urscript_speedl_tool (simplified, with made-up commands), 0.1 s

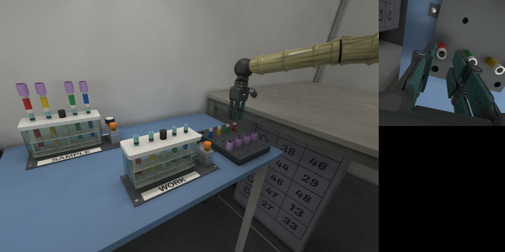R 249 286 810, -1 100 -1, -82 -1 -58, 28. Camera 1244, 2 40 92, 100 -6 0

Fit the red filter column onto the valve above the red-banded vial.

speedl(in_tool([-0.002, -0.006, 0.106, 0.00, 0.00, 0.00]), a=5)
rq_move(192)
